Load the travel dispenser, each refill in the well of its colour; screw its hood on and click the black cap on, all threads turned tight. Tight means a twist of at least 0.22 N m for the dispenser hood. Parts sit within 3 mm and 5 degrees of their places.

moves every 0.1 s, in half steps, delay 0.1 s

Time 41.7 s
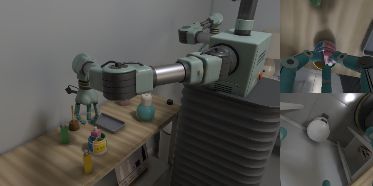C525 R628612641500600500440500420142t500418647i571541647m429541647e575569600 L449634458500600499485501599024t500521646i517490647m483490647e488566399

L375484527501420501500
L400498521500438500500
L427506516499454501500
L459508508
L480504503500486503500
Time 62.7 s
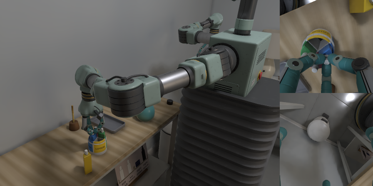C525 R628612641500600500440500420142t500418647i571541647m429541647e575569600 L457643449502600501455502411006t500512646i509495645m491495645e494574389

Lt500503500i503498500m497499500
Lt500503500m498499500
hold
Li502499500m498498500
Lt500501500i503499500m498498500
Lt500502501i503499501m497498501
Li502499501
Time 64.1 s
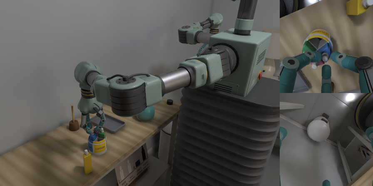C525 R628612641500600500440500420142t500418647i571541647m429541647e575569600 L457638447501600501454502411019t500518647i515491647m485491647e496572387

L500464364499500501500i503498500
L500482378
L501498407499500501500
L502502443
L502502472
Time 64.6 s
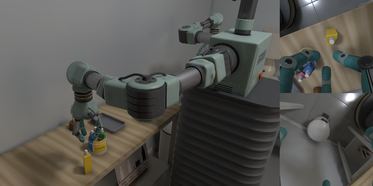C525 R628611641500600500440500420142t500418647i571541647m429541647e575569600 L456632424500600501454501411027t500522647i519489647m482490647e507566375

hold
hold
hold
hold
L504522496
L504548493
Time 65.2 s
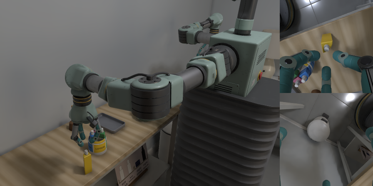C525 R628612641500600500440500420142t500418647i571541647m429541647e575569600 L456632420500600500454500411027t500522647i519489647m482489647e509566373

L504562493
L504560496499500501500
L503540500
hold
hold
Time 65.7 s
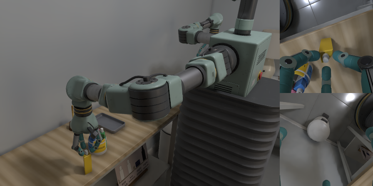C525 R628612641500600500440500420142t500418647i571541647m429541647e575569600 L456643419500600500454500411027t500522647i519489647m482489647e508567374

L503500500500500500500
hold
Lt500495500i496502500m504502500
Li491505500
Lt500494500i495503500m504503500
Lt500494500i495503500m504503500
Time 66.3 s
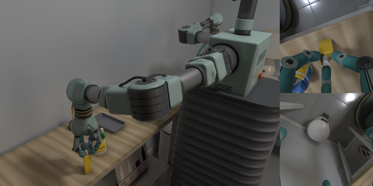C525 R628612641500600500440500420142t500418647i571541647m429541647e575569600 L456644419500600500454500411021t500518647i516491647m484491647e508567374

Lt500495500i497502500m504503500
Lt500499499i498501499m502501499
Lt500495497i492504496m507504496
Lt500495497i492505496m507504496
Li492504496m507504497
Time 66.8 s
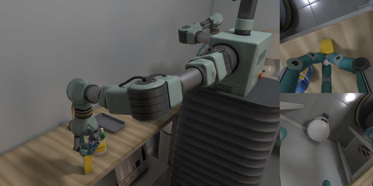C525 R628612641500600500440500420142t500418647i571541647m429541647e575569600 L456644419500600500454500411009t500513646i510494646m488494646e508567374

Lt500495498i492504496m508504496
Lt500494497i492504495m509504495
Lt500493497i490505495m510505495
Lt500492497i489506494
Lt500492496i488506493m511506494
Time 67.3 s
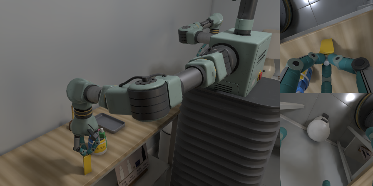C525 R628612641500600500440500420142t500418647i571541647m429541647e575569600 L456644419500600500454500411006t500511645i509495646m489494646e508567374

Lt500491495i488507492m513507492
L503492500500502500500t500490495i487507492m514507492
R503500500499500499500 L503478500500516500500t500490495i486508491m515508491
L503460503500534500500t500489494i485508490m516508490
L504448504500568500500i484509489m517509489
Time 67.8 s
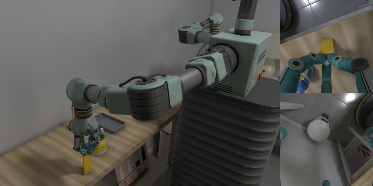C525 R628612641500600500440500420142t500418647i571541647m429541647e575569600 L456643419500600500452500412005t500510645i509495646m489494646e508567374

L506442508500600500500t500488493i483509489
L506444511500624500500
L507448515500634500500
R503498500 L506454520500638500500t500487493i482510488m518510488
L508458524500640500500
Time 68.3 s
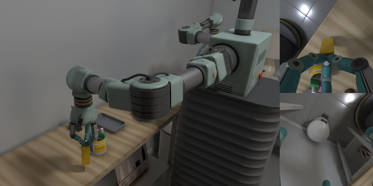C525 R628612641500600500440500420142t500418647i571541647m429541647e575570599 L457633421500600500409500458005t500510645i508495645m490494645e509566373

L509462525500640500500
L510464527500640500500
L511468529500640500500
L511470532500640500500
L511472532500640500500
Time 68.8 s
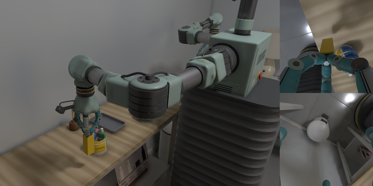C525 R628612641501600500440500420142t500418647i571541647m429541647e575570599 L458626426500600500413500549005t500510645i508495645m490494645e507566374

L512474534500640500500
L512478534500642500500
L512478537500642500500
L512480537500640500500
L512482539500640500500
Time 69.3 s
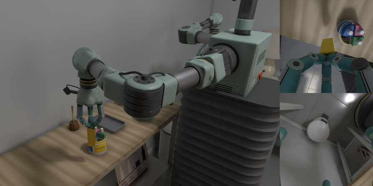C525 R628612641500600500440500420142t500418647i571541647m429541647e575569599 L460622432500600500490500600005t500510645i508495645m490494645e504567377

Re497502500 L514484541500640500500e476498525
Re499508499 L514486544500640500500
L515488545500640500500
L515492548500638500500
L514498544500624500500e474498527
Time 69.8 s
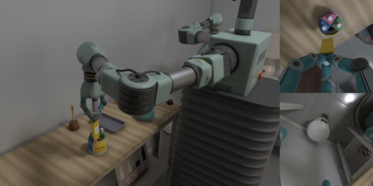C525 R628612641501600500440500420142t500418647i571541647m429541647e575570600 L462619441500600500581500558005t500510645i508495645m490494645e499567382

L512502537501604499500
L509504522501570499500
L506502514500540500500
L504500504
hold
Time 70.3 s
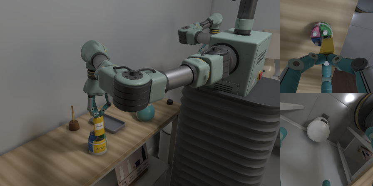C525 R628612641500600500440500420142t500418647i571541647m429541647e575570600 L464620447500600500600500507005t500510645i508495645m490494645e497567385

hold
Li482509488
L503498500
L503510500500498506500
L504524501500498508500
